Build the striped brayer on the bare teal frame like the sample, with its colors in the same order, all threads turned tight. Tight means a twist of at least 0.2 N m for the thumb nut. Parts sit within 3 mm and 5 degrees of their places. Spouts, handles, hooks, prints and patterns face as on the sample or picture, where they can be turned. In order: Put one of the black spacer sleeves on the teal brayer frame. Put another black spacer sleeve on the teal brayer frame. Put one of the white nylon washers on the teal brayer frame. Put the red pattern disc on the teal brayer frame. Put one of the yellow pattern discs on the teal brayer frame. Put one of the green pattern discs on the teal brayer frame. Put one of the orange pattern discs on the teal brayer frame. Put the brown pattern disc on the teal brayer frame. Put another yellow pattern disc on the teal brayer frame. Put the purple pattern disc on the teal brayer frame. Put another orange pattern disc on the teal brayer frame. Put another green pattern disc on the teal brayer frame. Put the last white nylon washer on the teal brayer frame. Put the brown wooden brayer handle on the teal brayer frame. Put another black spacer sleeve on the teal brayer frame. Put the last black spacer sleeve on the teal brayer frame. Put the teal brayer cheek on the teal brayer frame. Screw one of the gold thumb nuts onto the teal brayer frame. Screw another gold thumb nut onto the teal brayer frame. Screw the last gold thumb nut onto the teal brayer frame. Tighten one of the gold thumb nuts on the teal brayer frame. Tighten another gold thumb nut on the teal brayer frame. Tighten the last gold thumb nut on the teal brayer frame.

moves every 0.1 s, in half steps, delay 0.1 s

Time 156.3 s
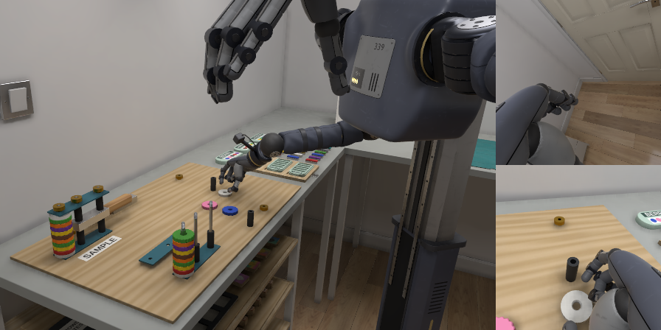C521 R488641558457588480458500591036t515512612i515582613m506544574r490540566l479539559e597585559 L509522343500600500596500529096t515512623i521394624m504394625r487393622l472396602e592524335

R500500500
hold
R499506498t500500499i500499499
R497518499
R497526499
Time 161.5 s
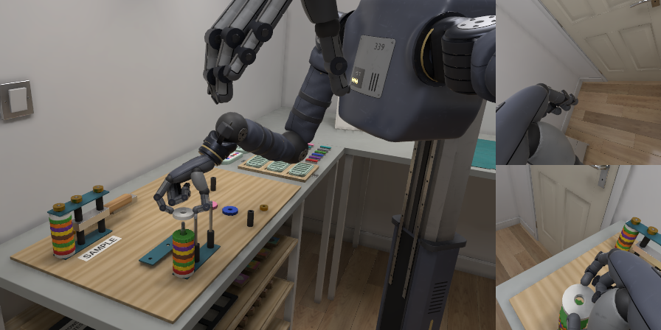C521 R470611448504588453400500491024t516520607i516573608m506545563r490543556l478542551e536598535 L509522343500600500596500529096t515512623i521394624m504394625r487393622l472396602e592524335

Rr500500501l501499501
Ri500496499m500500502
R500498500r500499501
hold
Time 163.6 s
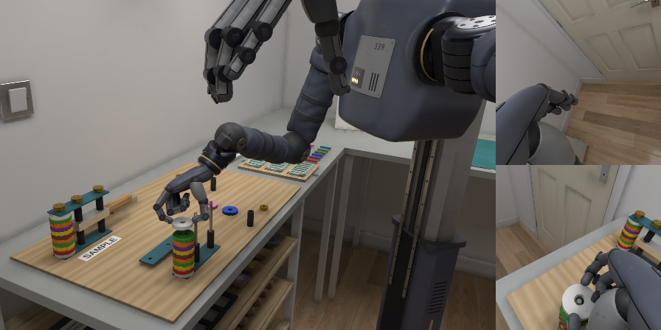C521 R470617448504588453400500491024t516520607i516573608m506545565r490542558l478541552e538599536 L509522343500600500596500529096t515512623i521394624m504394625r487393622l472396602e592524335

R502522499
R501514502i501495498
hold
hold
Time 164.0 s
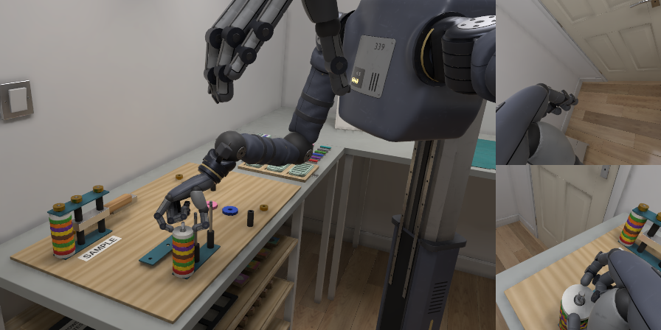C521 R470622448504588453400500491024t516520607i516573608m506545565r490542558l478541552e539599536 L509522343500600500596500529096t515512623i521394624m504394625r487393622l472396602e592524335

R500500500i501496499
hold
hold
hold
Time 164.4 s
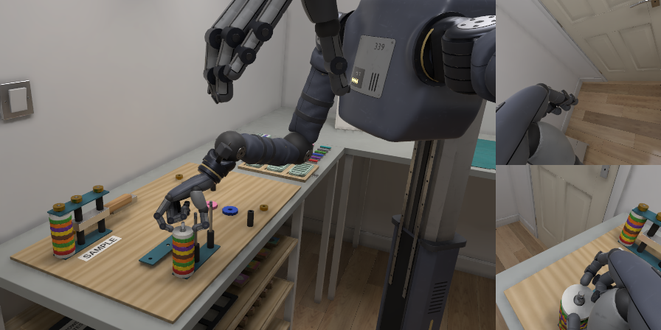C521 R470622448504588453400500491024t517520607i517573608m506545565r490542558l478541552e539599536 L509522343500600500596500529096t515512623i521394624m504394625r487393622l472396602e592524335

R500502500
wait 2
Rt500503499i500497499
Rt500501500i500499500
Rt500499500i500501500
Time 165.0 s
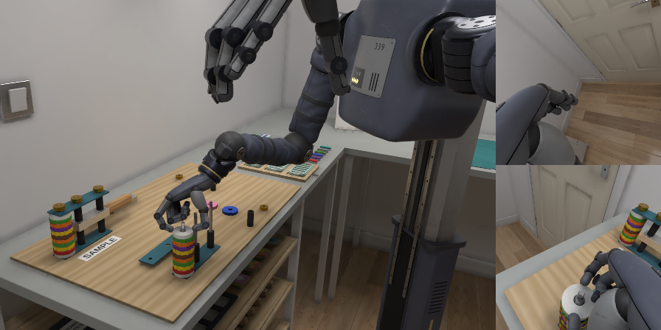C521 R470622448504588453400500491024t517520607i517573608m506545565r490542558l478541552e539599536 L509522343500600500596500529096t515512623i521394624m504394625r487393622l472396602e592524335

Rt500498500i500502500
Rt498496500i500504500
Rt499495501i499505500
Rt499495503i499506503m500499504r500498503l500499503
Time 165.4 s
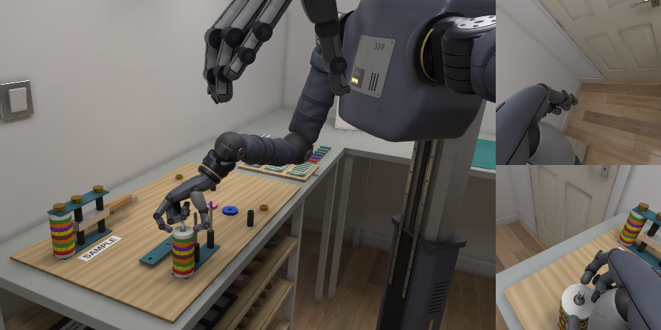C521 R470622448504588453400500491029t516517607i517576608m506545565r490542558l478541552e539599536 L509522343500600500596500529096t515512623i521394624m504394625r487393622l472396602e592524335

Ri499504503m500500506r500497504l500499504
Rm500500506r500499506l500499503
Ri499500501m500499505
R500496500r500501503l500500502
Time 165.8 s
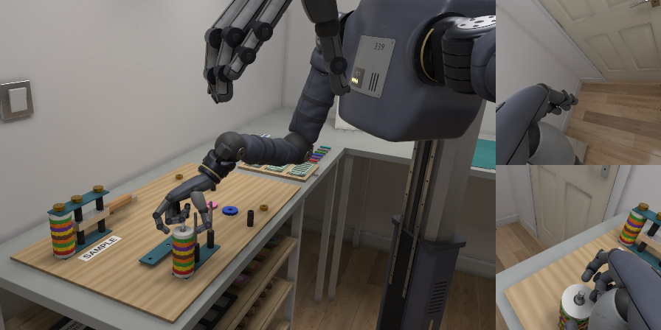C521 R470622448504588453400500491035t515513610i516581611m506544571r490540563l478540556e540599536 L509522343500600500596500529096t515512623i521394624m504394625r487393622l472396602e592524335

R500482500m500499502r500500502
R500464500r500500502e483496500
R500442500l501500502
R500430500
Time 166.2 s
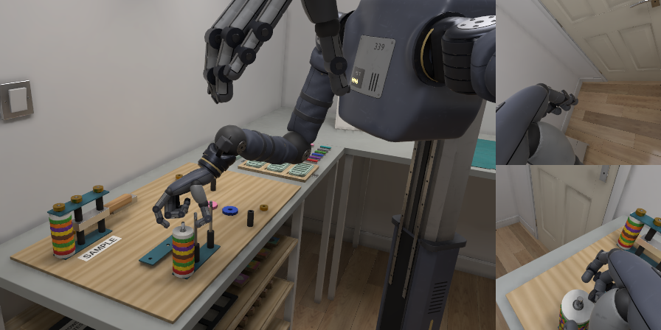C521 R470618448504588453400500491034t515513610i515581611m506543574r490540565l478540558e538599536 L509522343500600500596500529096t515512623i521394624m504394625r487393622l472396602e592524335

R500424500
R500432500l500499501
R500446500
R500464500
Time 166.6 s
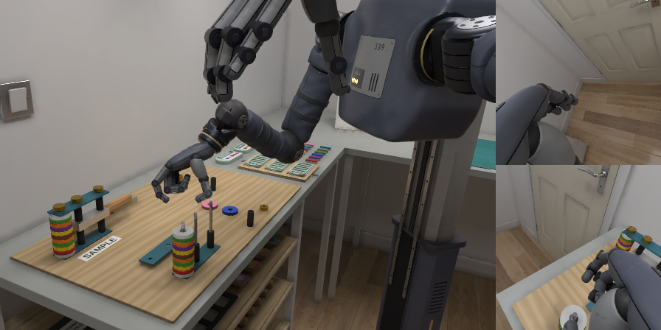C521 R470602448504588453400500491034t515513610i515581611m506543574r490540566l479539560e533597533 L509522343500600500596500529096t515512623i521394624m504394625r487393622l472396602e592524335

R500482500
hold
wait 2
Rt500500501i500501501m500500501
Rt501496507i501507508m499501512
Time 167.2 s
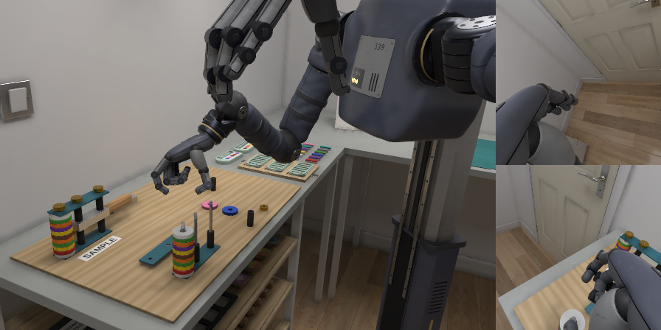C521 R470598448504588453400500491034t515513610i515581611m506543574r490540566l478539560e531597532 L509522343500600500596500529096t515512623i521394624m504394625r487393622l472396602e592524335

Rt502488512i503516512m498510532
Rt500481511i506520510m499539546
Rt498481506i506513505m501559536
Rt501488502i506505502m502544517
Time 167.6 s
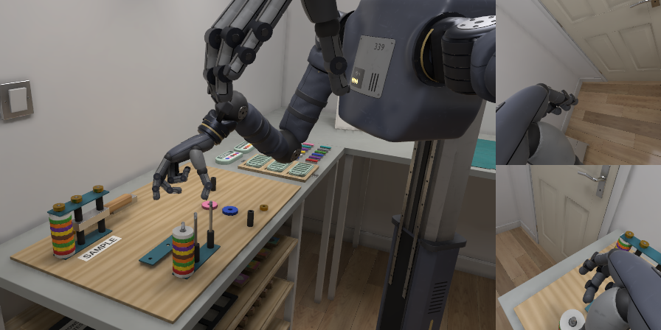C521 R470598448504588453400500491072t516497623i519601624m504566618r490540566l478539560e531597532 L509522343500600500596500529096t515512623i521394624m504394625r487393622l472396602e592524335

Rt500495500i503503500m501525502
Rm500511500
Rt499499500
hold
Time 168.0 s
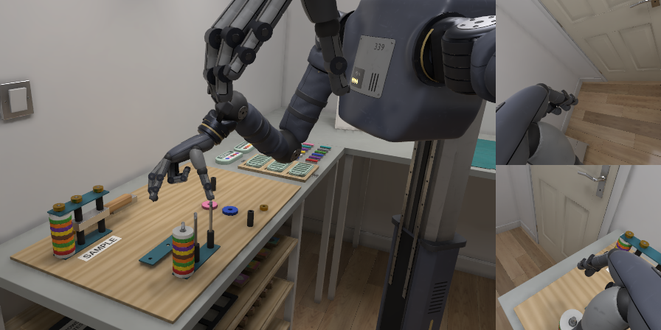C521 R470598448504588453400500491096t516488623i523606624m506605626r490540566l478539560e531597532 L509522343500600500596500529096t515512623i521394624m504394625r487393622l472396602e592524335

R494502502502498499500e486494507
R484508503508496499500e470486512
R473516507512496498500e453478517
R459522516518496496500e440468523
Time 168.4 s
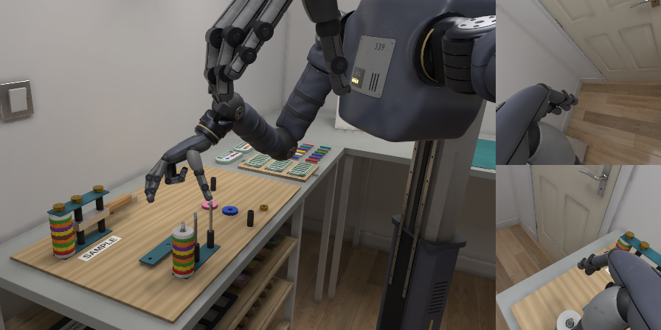C521 R468600448505590457401501489096t515487623i523606624m506606626r490540566l478539560e528595533 L509522343500600500596500529096t515512623i521394624m504394625r487393622l472396602e592524335

R444524528521496495500e426456530
R427522545526500495500e417440536
R411518567530506494500e415428542
R398508591529512492500e417416546
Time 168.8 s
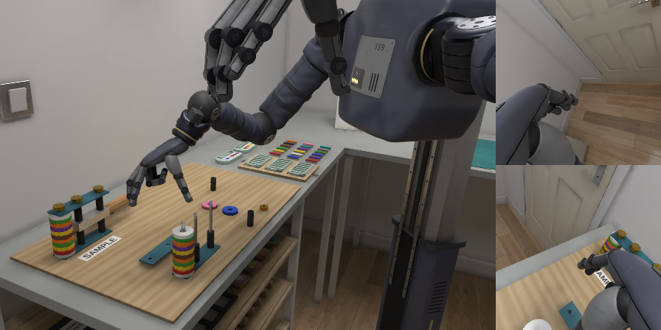C521 R455605456509596472401507489096t515487623i523606624m506606626r490540566l478539560e513586539 L509522343500600500596500529096t515512623i521394624m504394625r487393622l472396602e592524335

R389494611528520490500e424408550
R384478630526526491500e433402551
R387462644523532492500e446400553
R398448650517536494500e462404554
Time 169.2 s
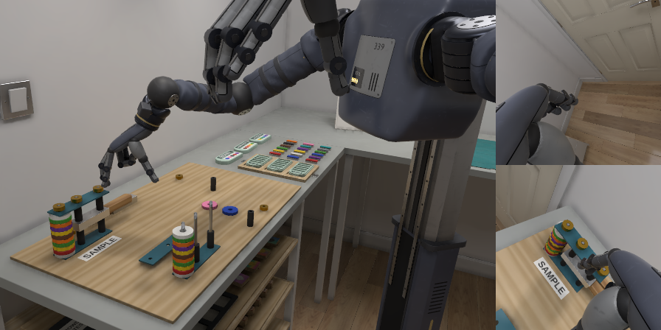C521 R435604478513598488401514504096t515487623i523606624m506606626r490540566l478539560e497567550 L509522343500600500596500529096t515512623i521394624m504394625r487393622l472396602e592524335

R412438648511536496500e474410552
R430438639508534497500e484424546
R447442620505532496500e492434539
R464452595501526497500e495448529
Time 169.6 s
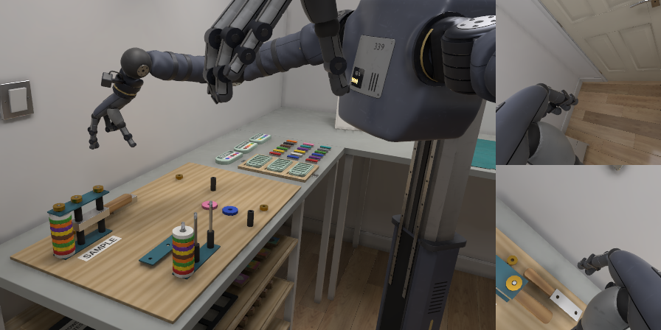C521 R415591513515599494407517533096t515487623i523606624m506606626r490540566l478539560e491548561 L509522343500600500596500529096t515512623i521394624m504394625r487393622l472396602e592524335

R477464567500520500500e499464522
R488480538
R496492514502504499500
hold
